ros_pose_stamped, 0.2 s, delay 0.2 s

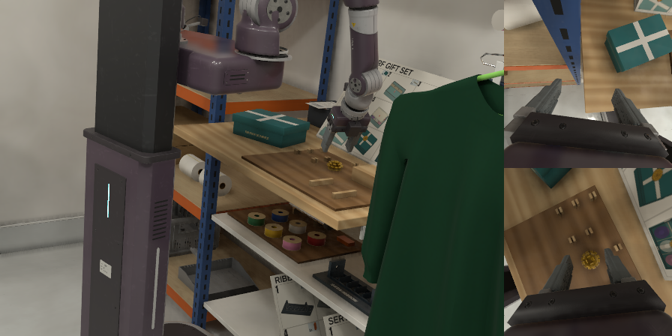R 380 -193 74, 23 42 -88, 88 -47 1, 60. L 357 352 161, 46 -21 -86, -42 -91 0, 94. Base. Camera -1110 -1280 568, 70 65 -30, 70 -71 10
right_pose: {position: {x: 0.3803, y: -0.1929, z: 0.0735}, orientation: {x: -0.830, y: -0.499, z: -0.216, w: 0.125}}
right_gripper: {position: 0.0600}
left_pose: {position: {x: 0.3573, y: 0.3519, z: 0.1606}, orientation: {x: 0.941, y: -0.209, z: 0.259, w: 0.056}}
left_gripper: {position: 0.0940}
base: {forward: 0.0000, left: 0.0000, turn_left: 0.000}

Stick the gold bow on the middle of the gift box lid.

right_pose: {position: {x: 0.3839, y: -0.1898, z: 0.0450}, orientation: {x: -0.830, y: -0.499, z: -0.216, w: 0.125}}
left_pose: {position: {x: 0.3573, y: 0.3519, z: 0.1604}, orientation: {x: 0.941, y: -0.209, z: 0.259, w: 0.056}}
